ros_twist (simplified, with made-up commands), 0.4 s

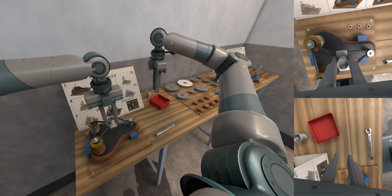R 506 -424 185, 0 0 -100, -91 41 0, 26. L 485 -138 125, 0 0 -100, -14 -99 0, 30. Base. Head -38 35. Camera 124 -58 488, 64 -51 -57, -62 -79 0

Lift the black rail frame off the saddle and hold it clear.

right_twist: {linear: {x: -0.001, y: 0.000, z: -0.001}, angular: {x: 0.01, y: 0.00, z: 0.00}}
right_gripper: {position: 0.058}
left_twist: {linear: {x: 0.001, y: -0.002, z: 0.025}, angular: {x: 0.00, y: 0.00, z: 0.00}}
left_gripper: {position: 0.000}
cmd_vel: {linear: {x: 0.000, y: 0.000}, angular: {z: 0.000}}
head: {pan: 0.00, tilt: 0.00}
